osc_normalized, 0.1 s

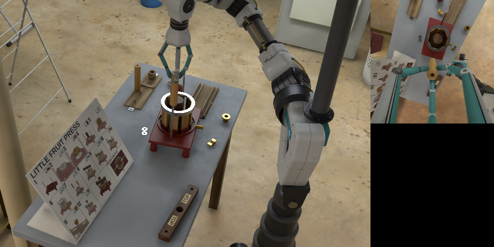R 434 -254 368, 1 0 -100, -92 40 -1, 22, tips 0 -17 199, 16 9 199, -15 9 199. Base. Camera 417 1144 1378, -2 -75 -66, -100 -4 7

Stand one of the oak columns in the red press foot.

[0.000, 0.000, -0.015, 0.000, 0.000, 0.000, 0.91, 0.000, 0.000, 0.000, 0.000, 0.000, 0.000, 0.000, 0.000, 0.000, 0.000, 0.000, 0.000]
